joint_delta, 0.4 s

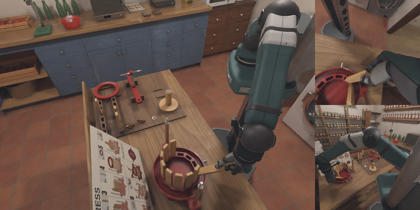R joints -80 49 74 58 -100, 193 567 167, 60 -2 -80, -80 -2 -60, 3, tips 15 32 125, 16 55 126, 6 45 64. Torso joints 753. Base. Camera 330 876 774, 18 -68 -71, -98 -21 -5

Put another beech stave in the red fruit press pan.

R501508500492529497t501507498i501493498m500500500 B500500500
